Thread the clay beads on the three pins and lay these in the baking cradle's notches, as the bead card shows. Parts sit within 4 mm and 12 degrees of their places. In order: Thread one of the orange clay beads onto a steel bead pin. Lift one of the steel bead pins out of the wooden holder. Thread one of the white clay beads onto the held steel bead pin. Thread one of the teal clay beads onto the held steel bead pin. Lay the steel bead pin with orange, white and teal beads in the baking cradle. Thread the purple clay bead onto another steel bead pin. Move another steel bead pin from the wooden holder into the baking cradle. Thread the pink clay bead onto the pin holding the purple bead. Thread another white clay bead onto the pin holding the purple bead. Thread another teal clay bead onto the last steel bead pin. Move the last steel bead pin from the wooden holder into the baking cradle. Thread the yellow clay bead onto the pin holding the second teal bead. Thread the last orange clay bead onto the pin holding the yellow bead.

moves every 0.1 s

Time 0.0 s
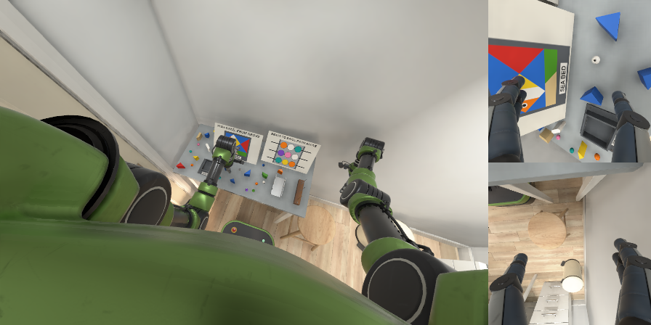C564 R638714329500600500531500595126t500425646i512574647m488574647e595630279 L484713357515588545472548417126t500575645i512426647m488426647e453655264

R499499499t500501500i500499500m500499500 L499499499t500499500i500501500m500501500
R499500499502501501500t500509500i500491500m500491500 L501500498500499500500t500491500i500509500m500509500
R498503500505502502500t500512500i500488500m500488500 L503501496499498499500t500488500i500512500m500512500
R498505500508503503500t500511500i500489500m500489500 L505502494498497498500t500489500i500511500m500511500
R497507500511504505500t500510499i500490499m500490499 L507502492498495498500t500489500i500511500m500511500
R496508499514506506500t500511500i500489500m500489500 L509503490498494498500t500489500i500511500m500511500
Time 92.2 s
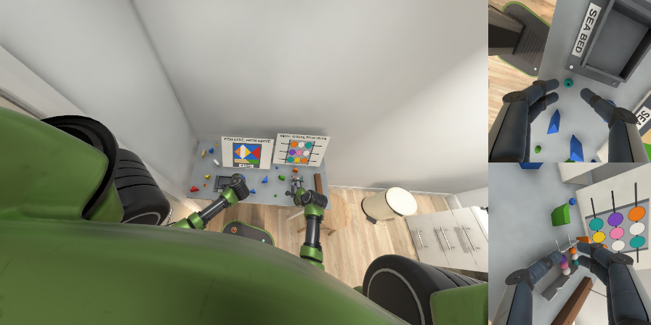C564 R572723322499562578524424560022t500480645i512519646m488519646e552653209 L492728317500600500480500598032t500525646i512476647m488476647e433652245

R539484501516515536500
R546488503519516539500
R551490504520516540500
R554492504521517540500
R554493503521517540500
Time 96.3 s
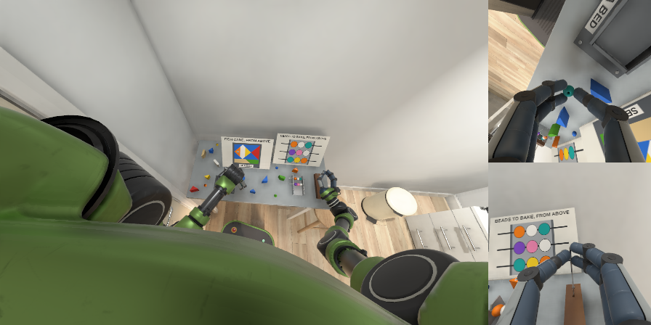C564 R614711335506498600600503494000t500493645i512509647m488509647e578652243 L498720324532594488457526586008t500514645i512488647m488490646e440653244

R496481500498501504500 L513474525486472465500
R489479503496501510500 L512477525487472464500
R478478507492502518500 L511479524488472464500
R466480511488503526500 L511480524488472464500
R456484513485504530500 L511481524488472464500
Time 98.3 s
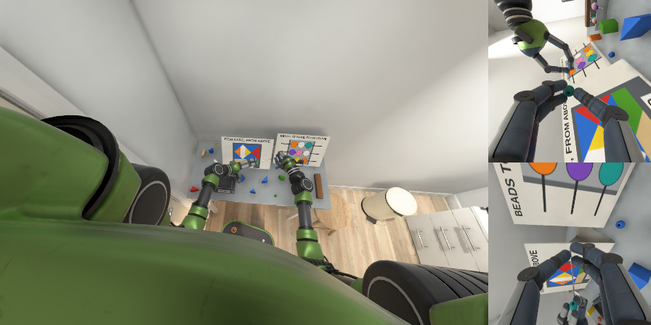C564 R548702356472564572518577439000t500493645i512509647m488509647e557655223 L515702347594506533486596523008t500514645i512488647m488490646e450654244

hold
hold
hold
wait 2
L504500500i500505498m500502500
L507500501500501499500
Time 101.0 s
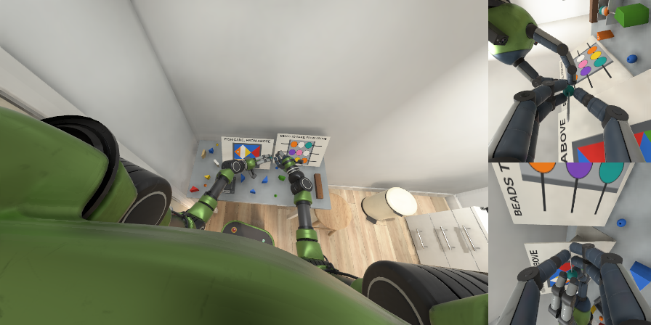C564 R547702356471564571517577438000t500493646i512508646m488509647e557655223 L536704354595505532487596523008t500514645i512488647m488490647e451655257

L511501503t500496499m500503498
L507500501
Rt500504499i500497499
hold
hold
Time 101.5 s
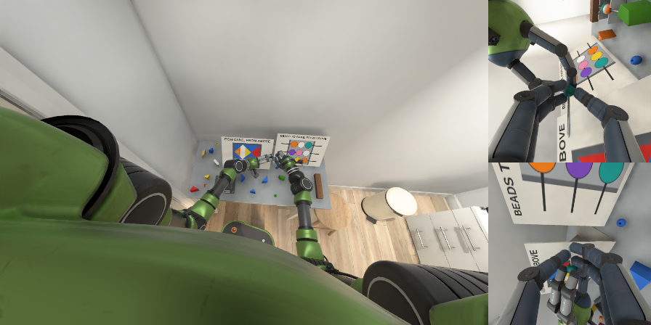C564 R547702356471564571517577438000t500493646i512509646m488509647e557655223 L538704355595505532487596523008t500514646i512488647m488490646e452655260

hold
L500499499499500500500t500498499i500502499m500501500
L500499499498500500500t500501500i500501500m500501500
Lt500502500i500498500m500498500
Lt500503500i500497500m500497500
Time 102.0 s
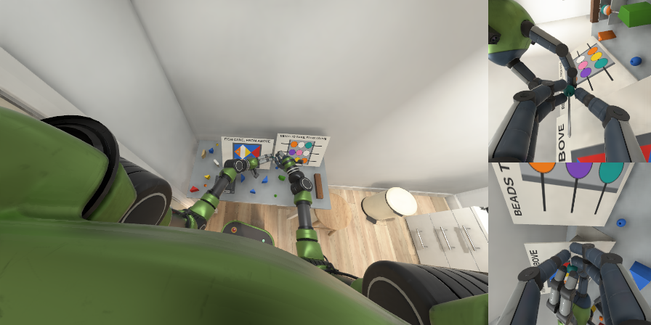C564 R547702356471564571518577438000t500493646i512509647m488509647e557655223 L539704355594505532487597522011t500516646i512487647m488489646e452655260

Lt500503500i500496500m500495500
L499499499t500504500i500496500
L496499498501500500500t500502500i500496500m500495500
L492499497502500500500i500498500
L485499494
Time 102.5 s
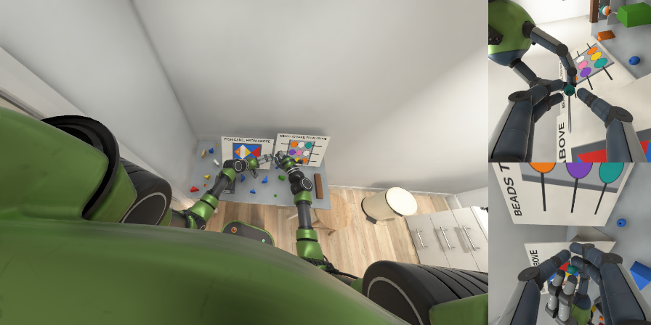C564 R547702356471564571517577438000t500493646i512509647m488509647e557655223 L537704354595505532487597523020t500520646i512482647m488483646e451655259

L477498492
L466497488
L454497484500500501500
L445496486501501505500
L438497490502502510500
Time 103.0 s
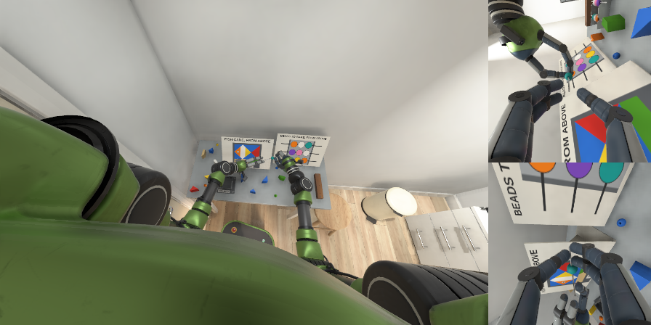C564 R547702356471564571517577438000t500493646i512509647m488509647e557655223 L521703350594508532484596523020t500520646i512482647m488482646e449654250

L434498498503503516500
L432500505503503520500
L431501512503503523500
L431502516503503524500
L431502518503503524500
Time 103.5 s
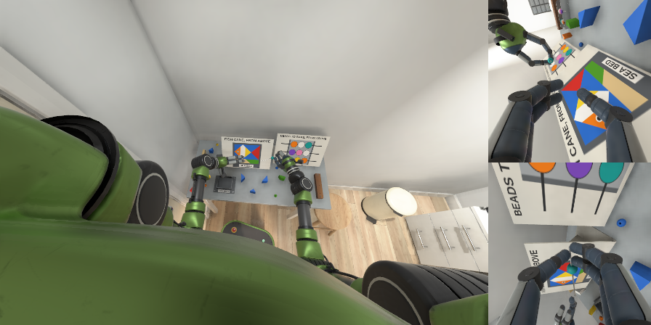C564 R547702356471564571517577438000t500493646i512509647m488509647e557655223 L493704353590533528459587529020t500520646i512482647m488482646e453654246

L431502520503504525500
L431503522503504525500
L432504524503504526500
L434506528502503526500
L438508533502503527500
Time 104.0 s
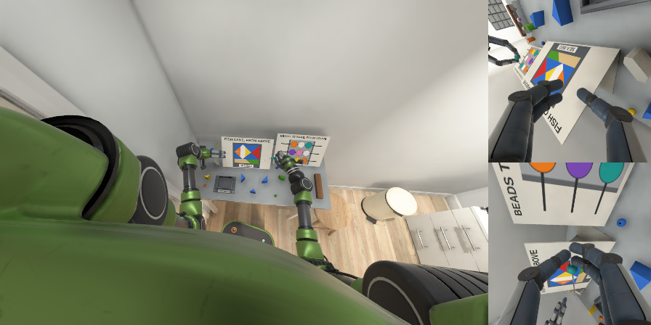C564 R547702356471564571518577438000t500493646i512509647m488509647e558655223 L466706362575561526434567534020t500520646i512482647m488482646e454655256

Rt500505498 L447512541502504529500
L458517549502504531500
L472522557502504531500
L485526561502504531500
L496530562502505532500
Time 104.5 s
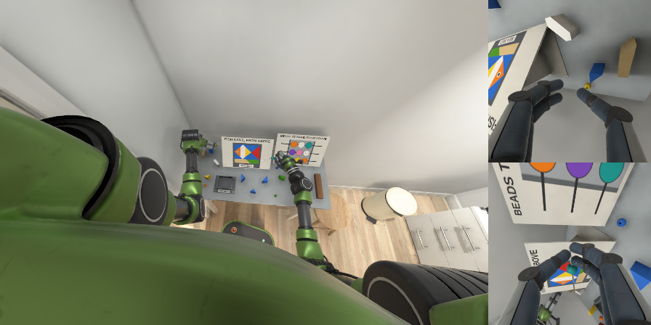C564 R547702356471564571518577438000t500493646i512509647m488509647e558655223 L451716382546585523415535540020t500520646i512482647m488482646e451654275

L504532558502505531500
L508531544502504524500
L510528529502503515500
L508519515
L505510506
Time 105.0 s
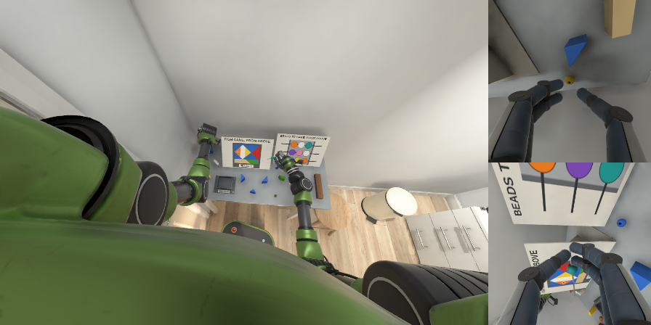C564 R547702356471564571518577438000t500493646i512509647m488509647e557655223 L452728397524594523411512544020t500520646i512482647m488482646e453650292

R500499498
hold
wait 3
L500499499
L500500499
L501503500
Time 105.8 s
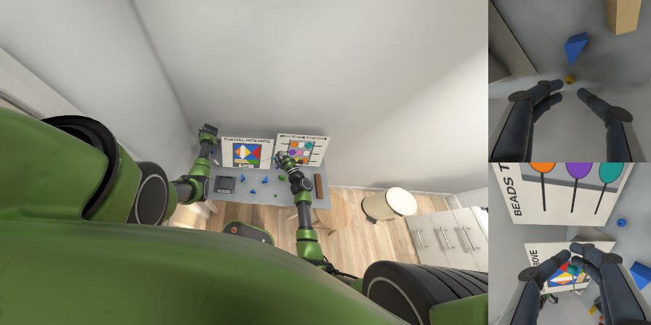C564 R547702356471564571518577438000t500493646i512509647m488509647e557655223 L453728397524594523411512544020t500520646i512482647m488482646e454650293

L503508501
L504512502
L505514503
L504514503
L504512502
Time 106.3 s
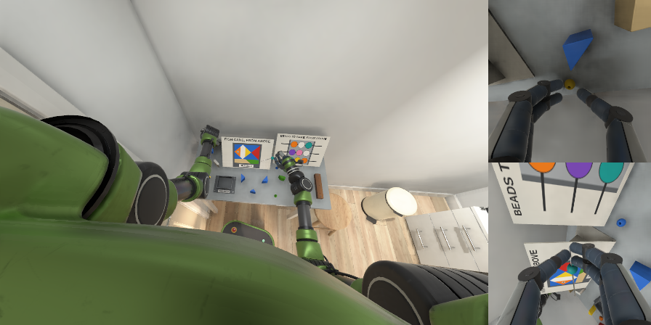C564 R547702356471564571518577438000t500493646i512509647m488509647e557655223 L454733399524594523411512544020t500520646i512482647m488482646e454649297

L502508501
hold
hold
hold
hold
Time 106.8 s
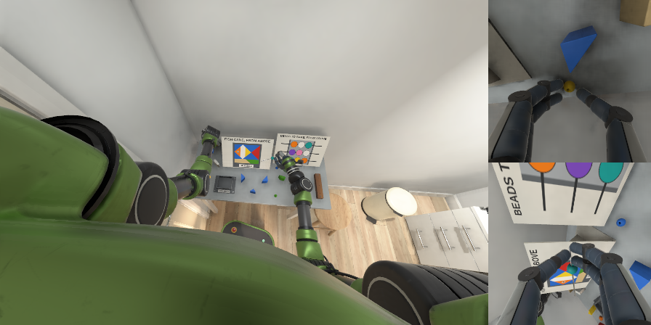C564 R547702356471564571518577438000t500493646i512509647m488509647e557655223 L454735399524594523411511544019t500519645i512482647m488482646e454648299

Lt500496500i500505500m500504500
L501501498
L501501498t500496500i500506500m500505500
Rt500505497i500498499 Lt500496500i500506500m500505500
Lt500501500i500501500m500505500
Lt500501500m500505500
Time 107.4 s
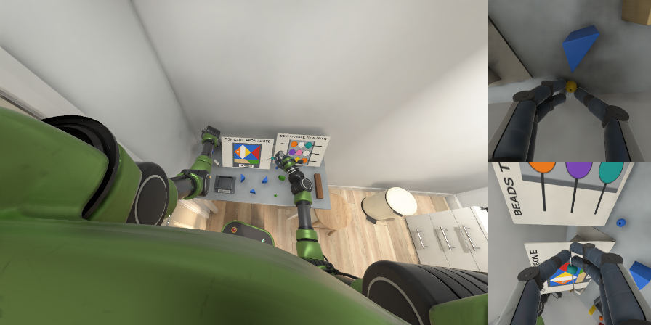C564 R547702356471564571517577438000t500493645i512509647m488509647e557655223 L455735399524594523411512544010t500515646i512486647m488489647e454648299

Lm500505500
Lm500505500
Lt500499500i500502500m500501500
Lt500496499i500504499m500501499
hold
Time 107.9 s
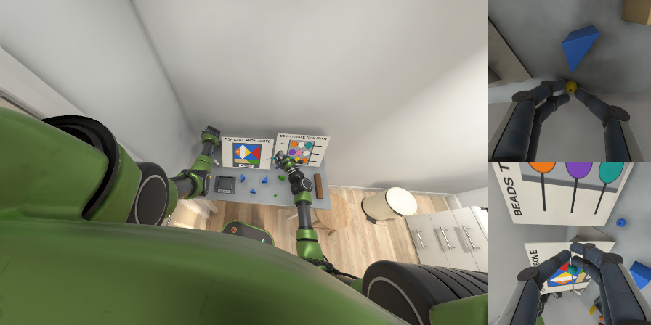C564 R547702356471564571518577438000t500493645i512510647m488509647e557655223 L455735399524594523411512544009t500516645i512486647m488494647e454648298

Li500505499m500501499
hold
hold
L499499498
L499497498
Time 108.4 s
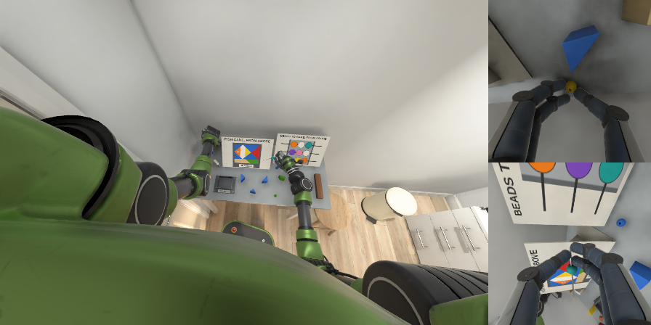C564 R547702356471564571517577438000t500493645i512510647m488509647e557655223 L455735399524594523411512544007t500514645i512486647m488494645e454648298

L498496497
L498494498
L499495498i500505498
hold
hold
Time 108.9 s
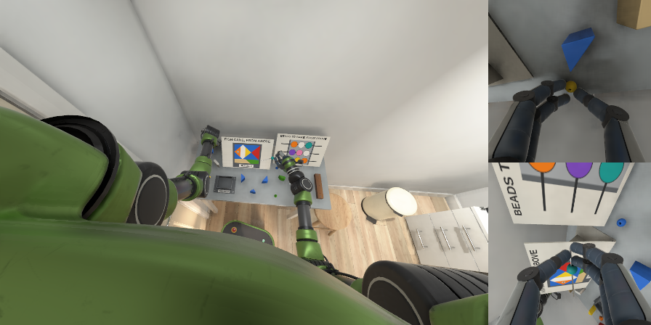C564 R547702356471564571518577438000t500493645i512510647m488509647e557655223 L454734399524594523411512544007t500514645i512487647m488494645e454648297

hold
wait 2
L499494498
L498490497
L497488496
L497488496
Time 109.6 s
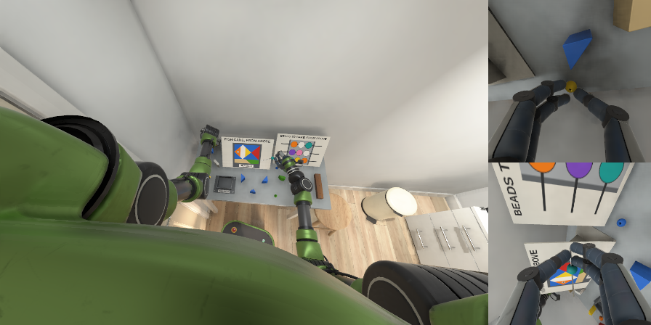C564 R547702356471564571518577438000t500493645i512510647m488509647e557655223 L454732398524594523411512544007t500514645i512487647m488494645e454649295

L498491497
hold
hold
Rt500504499i500496498
hold
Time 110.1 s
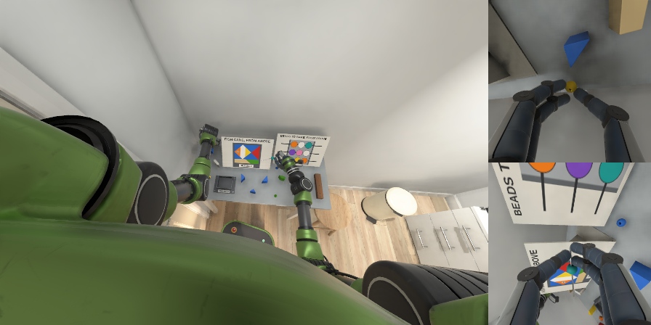C564 R547702356471564571518577438000t500493645i512509647m488509647e557655223 L453730398524594523411512544007t500514645i512487647m488494645e454650294

hold
L498490497
L496481493500499499500
L495473483500496491500
L495470472499493482500
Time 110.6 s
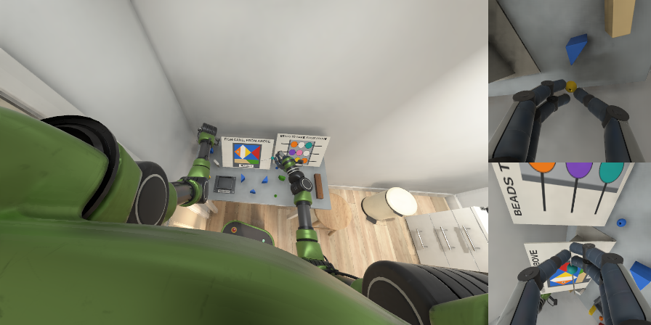C564 R547702356471564571518577438000t500493646i512509646m488509647e557655223 L452725396526594523411514543007t500514645i512487647m488494645e453651291

L497468457498490473500
L500467446498488467500
L505468438498488464500
L513470436498487463500
Ri500498499m500496498 L526474440498488462500
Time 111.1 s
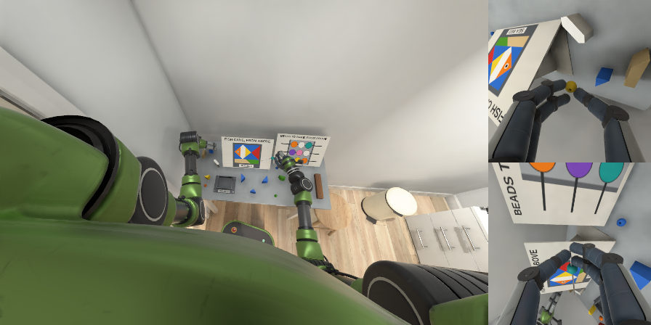C564 R547702356471564571518577438000t500493646i512509646m488509647e558655223 L454712375559576529419552528007t500514645i512487647m488494645e452655270

L540479447498488462500i500505498
L552485456497488463500
L560491463497489464500
L564494469496489465500
L567496473496489466500
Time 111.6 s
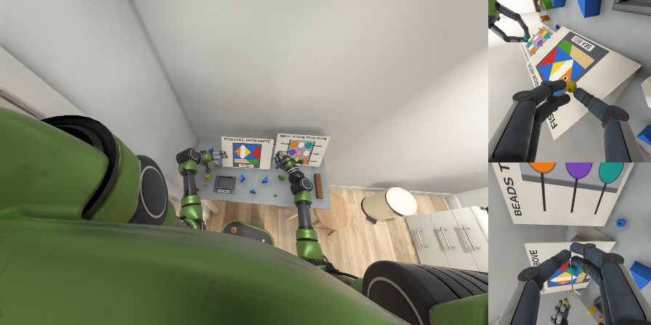C564 R547702356471564571517577438000t500493646i512510646m488509646e557655223 L474706358583540539451586515007t500514645i512487647m488494645e456655251

L568497475496489467500
L569498476496488467500
L569498476496487467500
L566497477496486468500
L556498482497487475500
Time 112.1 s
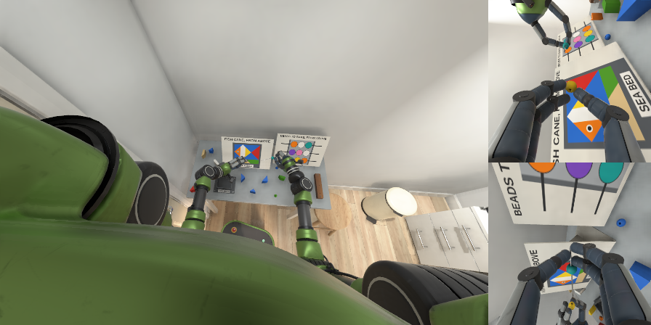C564 R547702356471564571517577438000t500493646i512510646m488509646e557655223 L503703350585503553493600505007t500514645i512487647m488494645e452653239

L543499488497490483500
L527500494
hold
L505500499500499498500
L502500499500500499500
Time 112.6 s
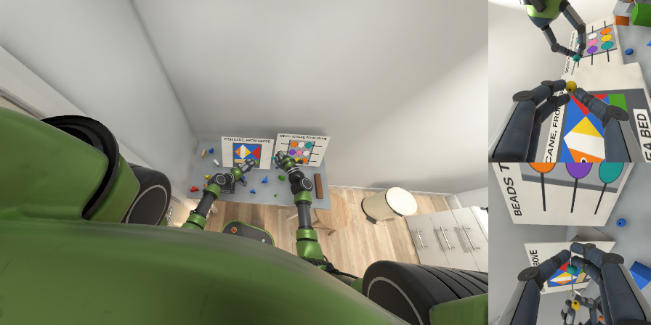C564 R547702356471564571517577438000t500493646i512510646m488509646e557655223 L514703348580492560508600503007t500514645i512487647m488494645e446652239

hold
L500500499
hold
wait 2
L503498501500501501500
L505497502500502502500
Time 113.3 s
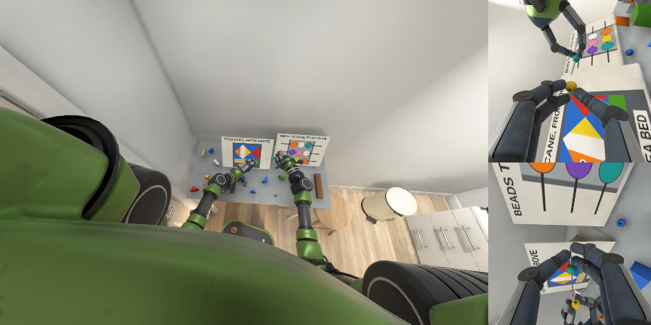C564 R547702356471564571517577438000t500493646i512510646m488509646e557655223 L514703348580492560508600503007t500514645i512487647m488494645e446652239

L507497504
L508497504499502502500
L508498503
L507498502
L507499501
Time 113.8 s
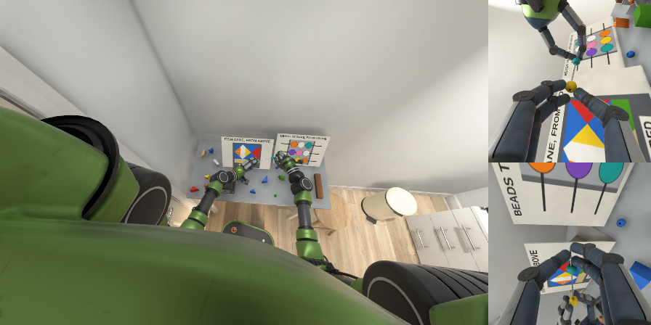C564 R547702356471564571517577438000t500493646i512510646m488509646e557655223 L518702349581494558506600502007t500514645i512487647m488494645e446653242

L507500501
L507500501
L506500501
hold
hold
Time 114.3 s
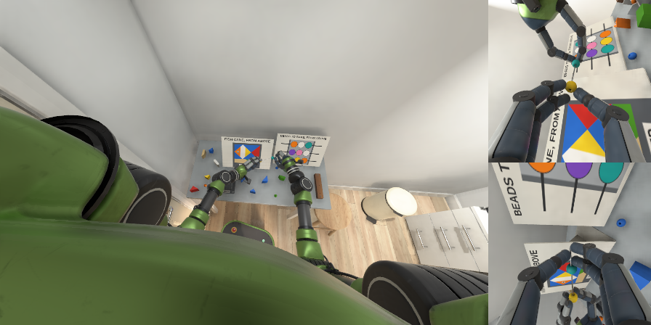C564 R547702356471564571517577438000t500493646i512510646m488509646e557655223 L520702350581494558506600502007t500514645i512487647m488494645e446653243

hold
hold
L504499500
L509500501
L515500503
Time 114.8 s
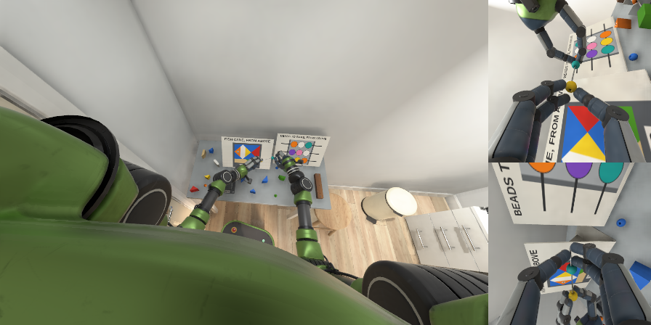C564 R547702356471564571517577438000t500493646i512510646m488509646e557655224 L522702351581494558506600502007t500514645i512487647m488494645e446653244

L519501505
L522501506
L524501506
L521501505
L518500504
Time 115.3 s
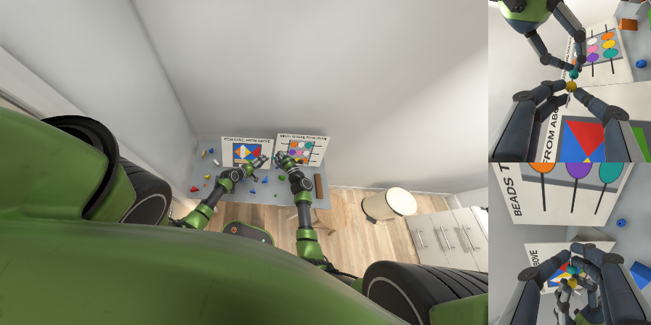C564 R547702356471564571517577438000t500493646i512510646m488509646e557655223 L531703353581494558506600502007t500514645i512487647m488494645e447654250

L513500503
L509500502
L505500501
hold
hold
hold
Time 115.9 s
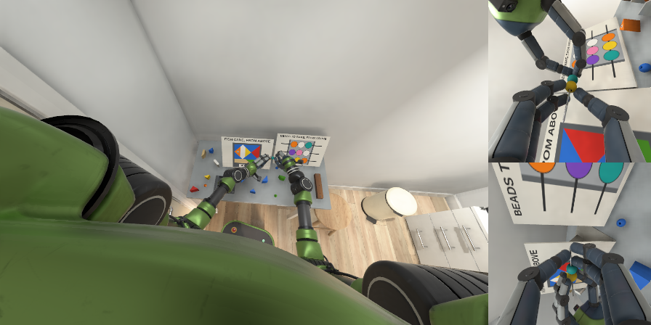C564 R547702356471564571517577438000t500493646i512510646m488509646e557655223 L534703354581494558506600502007t500514645i512487647m488494645e448655253

hold
L500499499499500499500t500499500i500503499
Lt500499500i500501500
Lt500501500i500498500m500498500
L500500499499500500500t500503500i500497500m500497500
Lt500504499i500496499m500495500
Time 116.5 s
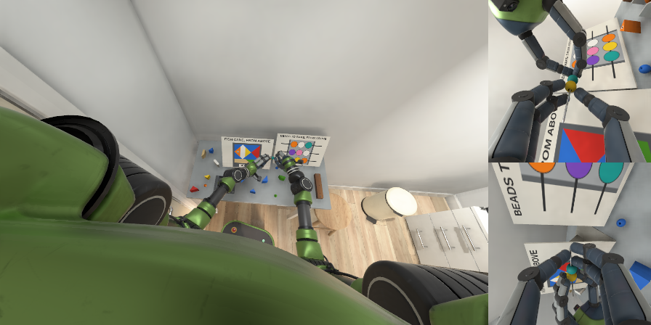C564 R547702356471564571517577438000t500493646i512510646m488509646e557655223 L534703354581494558507600501010t500516646i512485647m488493645e448655253

L499499499t500508500i500493500m500487501
L496499498501500500500t500508500i500492500m500485501
L492499497502500500500
L485498495m500493500
L478498492m500497500
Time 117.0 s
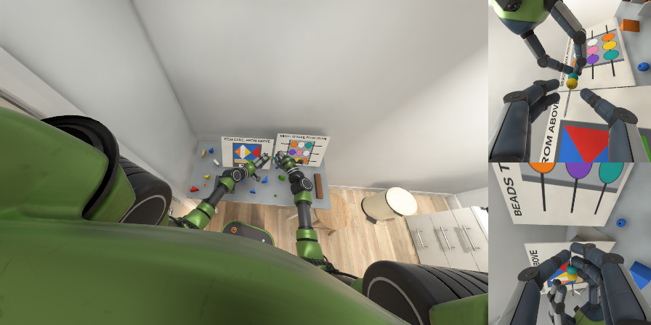C564 R547702356471564571517577438000t500493646i512510646m488509646e557655223 L532703354581494558506600501031t500525645i512476647m488478646e447655251

L466497488
Rt500505498i500497500m500497499 L455497485500501502500
L445500484498505512500
L439503484495510523500
L435508484492513533500
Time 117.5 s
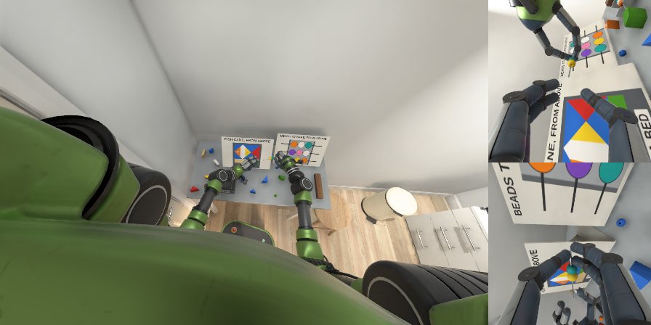C564 R547702356471564571518577438000t500493646i512510647m488509646e558655223 L514703348584504554496600500032t500525645i512476647m488477646e448653240

L433512484490514538500
L432515482489513539500
L432515481490512539500
L432515480490511539500
L433514479490511539500
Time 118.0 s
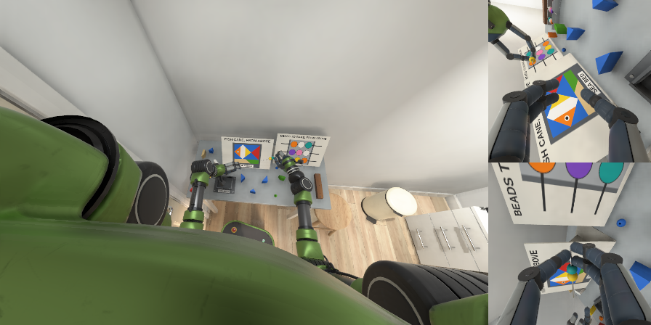C564 R547702356471564571517577438000t500493646i512510647m488509646e557655223 L490709341580549536450587493032t500525645i512476647m488477646e453652237

L435514479490511539500
L436515478491511539500
L437516479491511539500
L437518478491511539500
L439521480491511539500
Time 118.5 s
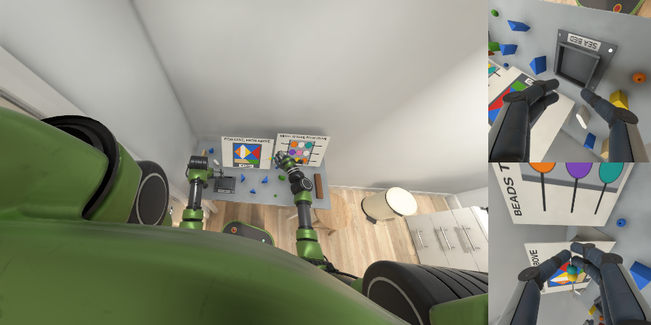C564 R547702356471564571517577438000t500493646i512510647m488509646e557655223 L460718331543589515410544495032t500525645i512476647m488477646e453652238

L444525482491511538500
L455526487492510533500
L467524492493509527500
L481517496496506518500
L491509498
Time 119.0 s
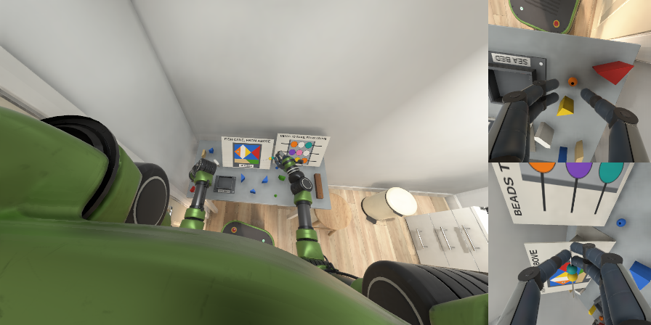C564 R547702356471564571518577438000t500493646i512510647m488509646e558655223 L442727326503600501400503505032t500525645i512476647m488477646e451653240

hold
hold
hold
Ri500496498
hold
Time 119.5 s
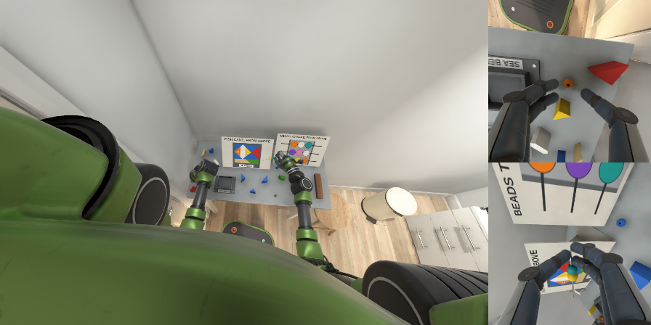C564 R547702356471564571517577438000t500493646i512510647m488509646e557655224 L441728326500600500400500506032t500525645i512476647m488477646e451653241

hold
L499510499t500495500i500506499m500504500
L500520499
L500523499t500495500i500506500m500504500
L500519499t500495500i500505500m500504500
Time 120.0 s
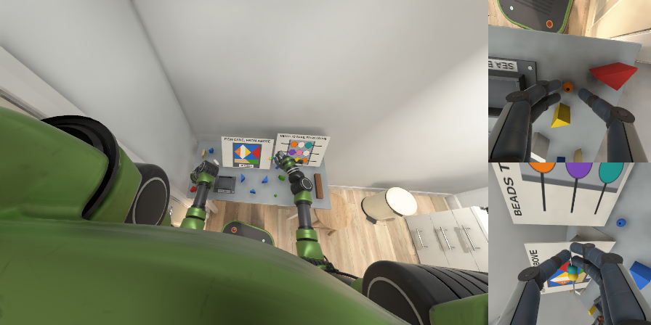C564 R547702356471564571518577438000t500493646i512509647m488509647e557655223 L441733326500600500400500506023t500521645i512481646m488480646e451653242

L500511499t500495500i500504500m500504500
Lt500495500i500505500m500504500
Lt500495500i500505500m500504500
Lt500495500i500505500m500504500
Lt500495500i500505500m500504500
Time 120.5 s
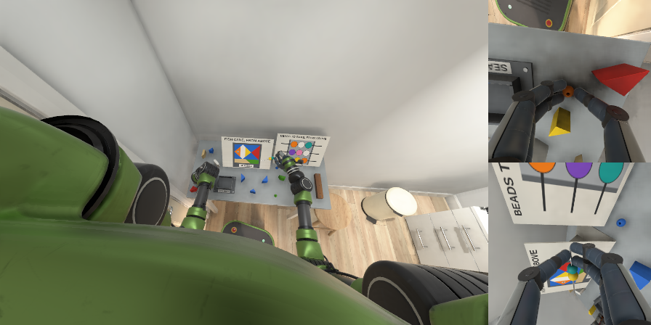C564 R547702356471564571517577438000t500493646i512509647m488509647e557655224 L441736326499600501400499506011t500514646i512487647m488486646e451653243

Lt500501500i500500499m500504500
Li500500499m500505500
Lt500496499i500503499m500501500
Lt500495498i500505499m500501499
hold
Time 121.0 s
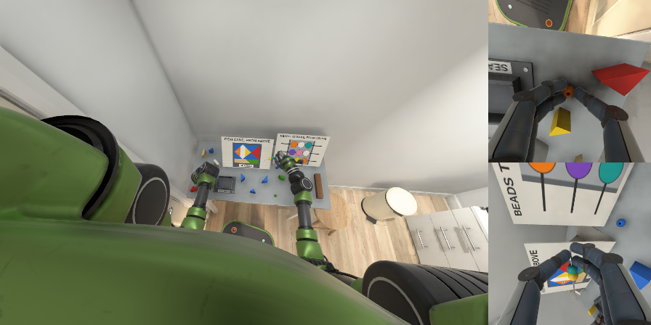C564 R547702356471564571517577438000t500493646i512509647m488509647e557655224 L441736326499600501400499506009t500514645i512488647m488488647e451653243

L501495498500500498500i500504499
L505483497500500495500t500496499m500502499
L513470498501499489500
L526461501503499480500
L538460505505499473500
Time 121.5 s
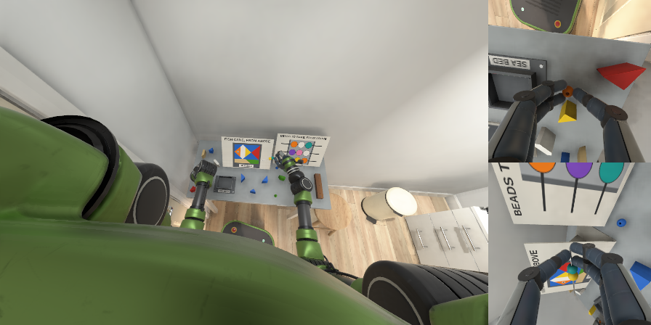C564 R547702356471564571518577438000t500493646i512509647m488509647e558655223 L445728326510599502401510505008t500513645i512488647m488487646e452653239

L547464510506499469500
L553469515507498467500
L556473518508498466500
L557476519509498465500
L558478519510497465500
